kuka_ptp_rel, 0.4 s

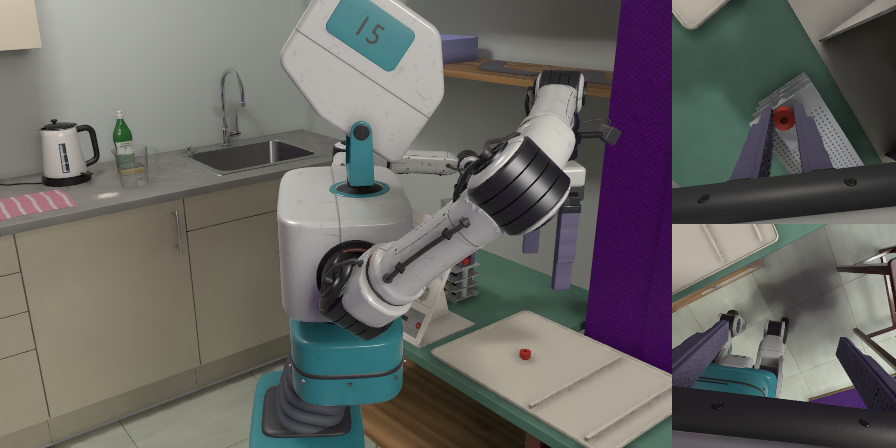R joints 144 37 -105 105 -44 98 -114, 342 -147 406, 0 0 -100, 0 -100 0, 128. L joints 82 87 -86 90 -91 85 -80, 389 553 118, 1 0 -100, -99 -12 -1, 23. Torso joints 379. Base. Camera -12 -1095 821, 3 94 -34, 100 -5 -2

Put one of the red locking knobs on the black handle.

L: PTP_REL {A1 -2.20, A2 0.27, A3 2.23, A4 -0.33, A5 0.46, A6 -0.19, A7 -47.76}
L: GRIP(17.0)
